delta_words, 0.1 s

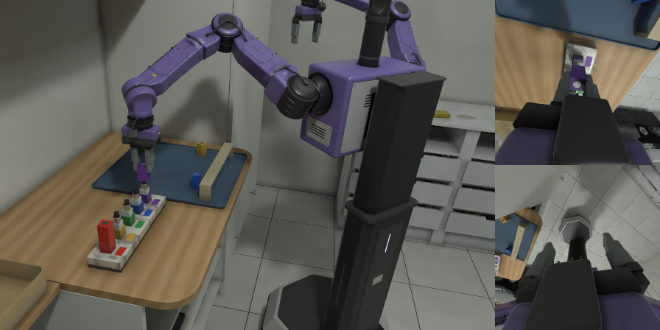R 242 285 1634, 0 100 0, 84 0 54, 94. L -260 557 1032, 0 100 0, 98 0 -18, 27. Base. Camera 704, 3 46 89, 100 -6 0

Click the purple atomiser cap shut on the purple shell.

R right 0 L down 7 close 9 B500500500
